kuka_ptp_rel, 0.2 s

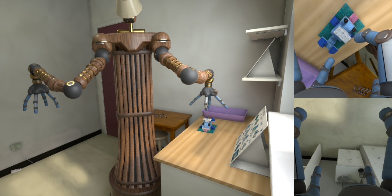R joints 14 61 82 122 -68 -111 -140, 230 -701 286, 0 0 -100, 98 17 0, 195, tips 0 -110 179, 109 0 179, 0 109 179, -109 0 179. L joints 8 71 108 133 -64 -90 0, 183 614 194, 0 0 -100, 81 -59 0, 74, tips 0 48 178, 146 0 158, 0 -46 177, -146 0 157. Torso joints 433. Base. Camera 1487 -11 566, -98 8 -20, 9 100 -4

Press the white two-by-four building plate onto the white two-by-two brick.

R: PTP_REL {A1 -0.02, A2 -0.04, A3 0.08, A4 -0.02, A5 0.08, A6 0.05, A7 0.03}
L: PTP_REL {A1 -0.07, A2 1.30, A3 -2.51, A4 2.25, A5 -2.68, A6 -1.64, A7 -1.26}
L: GRIP(82.2)
L: SET_thumb({thumb_x 0.0, thumb_y 3.1, thumb_z 1.1})
